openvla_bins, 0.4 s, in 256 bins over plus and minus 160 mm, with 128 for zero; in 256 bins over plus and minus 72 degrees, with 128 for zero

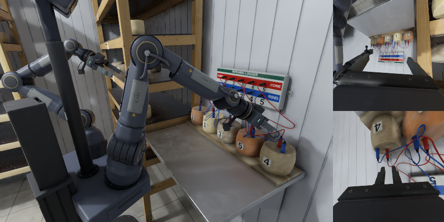R 397 62 652, 84 46 27, -10 -37 92, 19. L -262 -192 847, 84 52 14, 6 -36 93, 110. Base. Camera 1404, -5 -93 -36

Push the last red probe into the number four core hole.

120 126 124 128 128 128 92 128 128 128 128 128 128 255 128 128 128
